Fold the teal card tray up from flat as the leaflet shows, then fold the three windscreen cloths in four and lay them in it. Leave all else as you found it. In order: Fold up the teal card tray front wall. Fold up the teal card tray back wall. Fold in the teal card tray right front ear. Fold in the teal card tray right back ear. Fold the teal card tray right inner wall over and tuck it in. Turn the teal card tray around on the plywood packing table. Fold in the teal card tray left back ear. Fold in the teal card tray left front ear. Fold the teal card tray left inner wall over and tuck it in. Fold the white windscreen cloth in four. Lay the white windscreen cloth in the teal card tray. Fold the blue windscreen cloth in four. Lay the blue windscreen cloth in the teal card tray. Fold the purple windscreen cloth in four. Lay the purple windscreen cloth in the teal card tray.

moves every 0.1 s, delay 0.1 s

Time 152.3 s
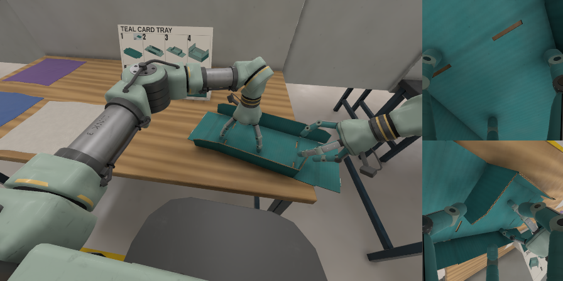C548 R573601329442577527430436532080t500452647i542524647m459524647e639553251 L528619357500600500543500590142t500582647i571459646m429459646e461555334 E510548

R522486524
R521486525
R520485524 Li493506504
R519486525
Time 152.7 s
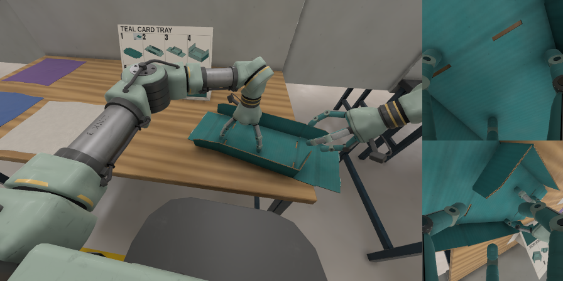C548 R585589339441577526430436531080t500452647i542524647m459524647e644544258 L534611359500600500541500591142t500582647i571459646m429459646e467547335 E510548

R518487525
R518489526 Lt500497501
R517491527
R516494529
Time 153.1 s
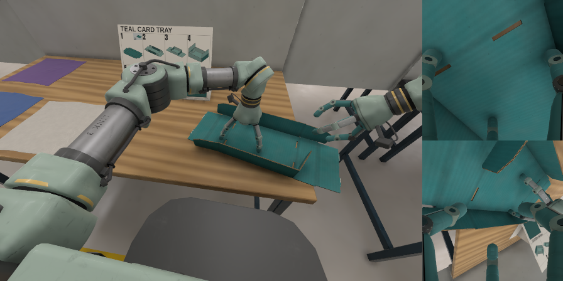C548 R591586347441577526430436531080t500452647i542524647m459524647e642543263 L533611359500600500541500591142t500582647i571459647m429459646e467547335 E510548

R515496531
R514499533
R512501532 Li494506503
R509504529
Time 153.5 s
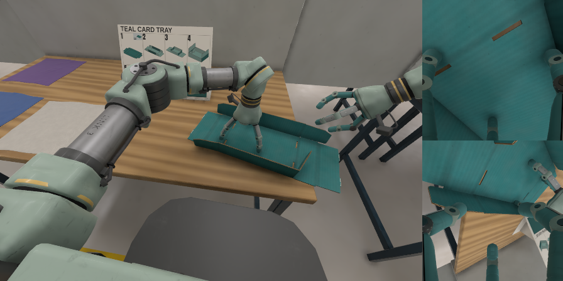C548 R596585356441577526430436531080t500452647i542524647m459524647e638542271 L533611359500600500541500591142t500582647i571459647m429459646e467547335 E510548

R506507524
R504515518 Lt500498501m506503503
R502522513
R500523509e493509512
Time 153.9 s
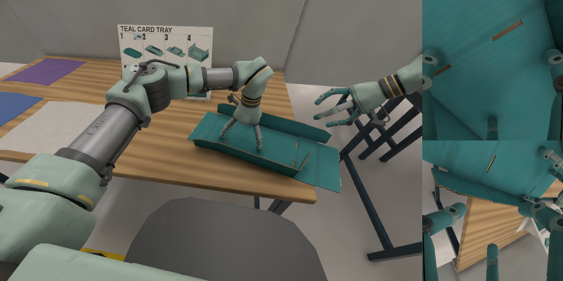C548 R597589363441577526430436531080t500452647i542524647m459524647e634544277 L533611359500600500541500591142t500582647i571459647m429459647e467547335 E510548

R499520505
hold
R498506501 Li494506502
hold
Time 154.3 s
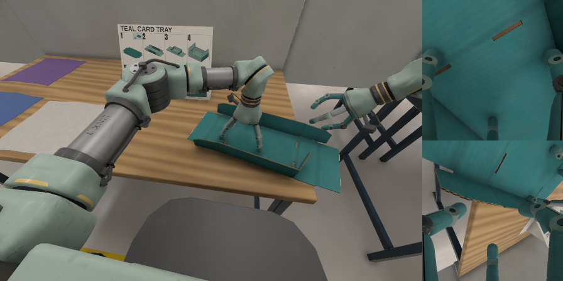C548 R598594364442577526430436531080t500452647i542524647m459524647e634545278 L533611359500600500542500591142t500582647i571459647m429459647e467547335 E510548

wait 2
Lm507502502
Li494506503
R498499497
R497500494
R496501489 Lt500498500
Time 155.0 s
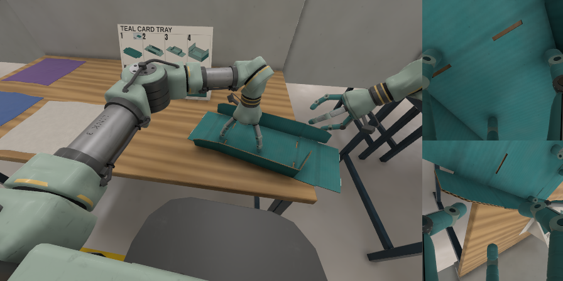C548 R597594364442577526430436531080t500452647i542524647m459524647e634546278 L533611359500600500541500591142t500582647i571459646m429459646e467547335 E510548

R494501484
R492501480 Li494506504
R490500478
R487500478 Lt500498501
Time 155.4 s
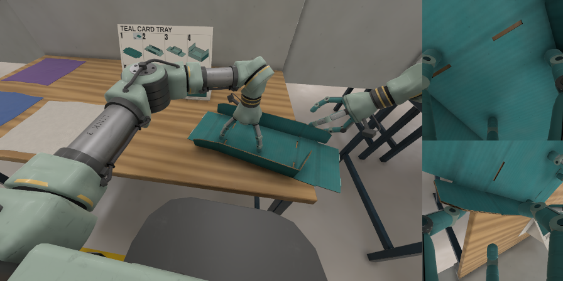C548 R596595359442577527430436531080t500452647i542524647m459524647e637546273 L534611359500600500541500591142t500582646i571459647m429459646e468547335 E510548

R485499478
R482499480
R480499482 Lt500497502
R478499484
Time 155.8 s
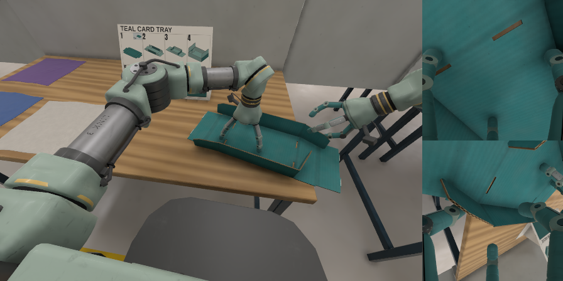C548 R592595353442577527430436531080t500452647i542524647m459524647e640546268 L533611359500600500541500591142t500582646i571459647m429459646e468547335 E510548

R477499487 Lt500496502
R476499490 Li494506502
R475499493
R474499496t500501500 Lm506502503
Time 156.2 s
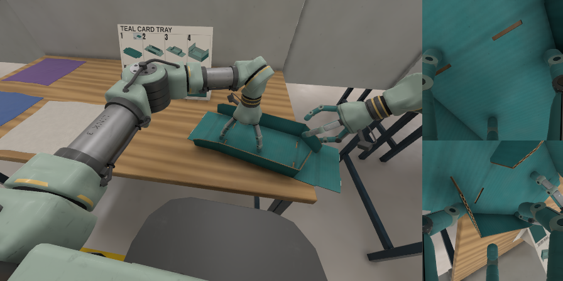C548 R585595349442577527430436531080t500452647i542524647m459524647e641546267 L533611359500600500541500591142t500582647i571459647m429459646e467547335 E510548

R473499500
R473499502 Lt500497501i494506503
R473499504
R474500507
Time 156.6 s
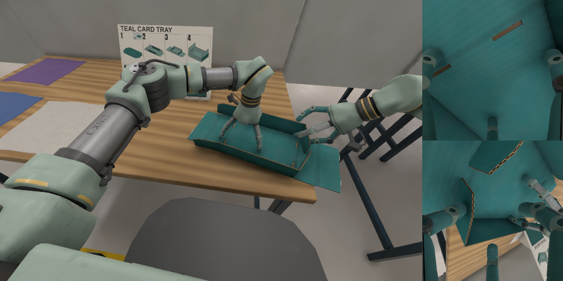C548 R578595349442577527430436531080t500452647i542524647m459524647e639546269 L533611359500600500541500591142t500582647i571459646m429459647e467547335 E510548

R476499511
R477499514
R479499516
R482499518
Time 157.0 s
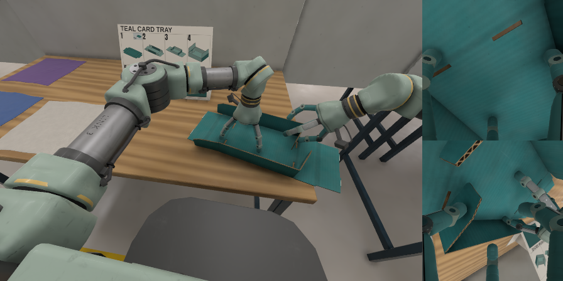C548 R571595352442577526430436531080t500452647i542524647m459524647e636546275 L533611359500600500541500591142t500582647i571459646m429459647e467547335 E510548

R485499518 Lt500498501
R488499516
R492499513 Lm506502502
hold
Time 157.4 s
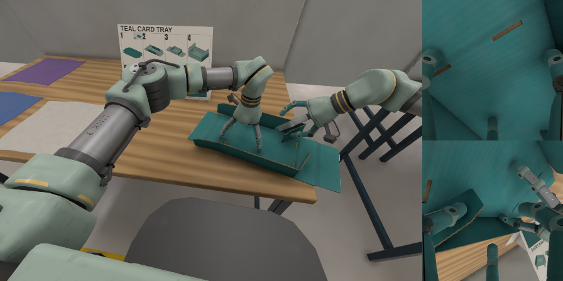C548 R566595357442577526430436531080t500452647i542524647m459524647e633546280 L534611359500600500541500591142t500582647i571459646m429459647e467547335 E510548

Li493506504
hold
hold
Lt500498500
